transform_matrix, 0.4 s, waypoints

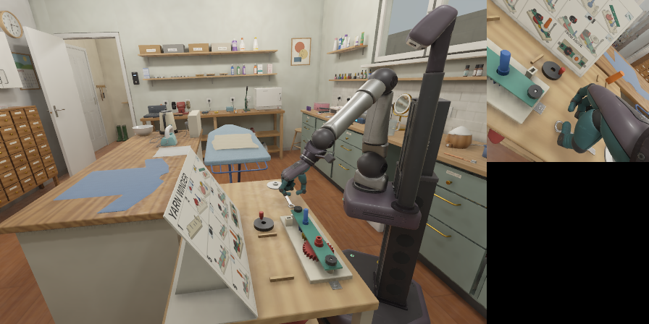R 323 342 53, 0 1 -100, 80 60 1, 10, tips 17 27 105, 18 62 105, 6 43 73, -10 40 65, -21 39 59. Base. Camera 132 1104 469, 43 -84 -33, -90 -44 -4
matrix: -0.601 0.800 0.001 0.323 0.800 0.601 0.011 0.342 0.008 0.007 -1.000 0.053; gripper: 0.010; thumb: 0.017 0.027 0.105; index: 0.018 0.062 0.105; middle: 0.006 0.043 0.073; ring: -0.010 0.040 0.065; little: -0.021 0.039 0.059
base: 0.000 0.000 0.000

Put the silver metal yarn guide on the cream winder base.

matrix: -0.519 0.855 0.004 0.354 0.855 0.519 0.000 0.287 -0.002 0.004 -1.000 0.031; gripper: 0.012; thumb: 0.018 0.028 0.107; index: 0.018 0.067 0.108; middle: 0.006 0.043 0.075; ring: -0.010 0.040 0.066; little: -0.021 0.039 0.060
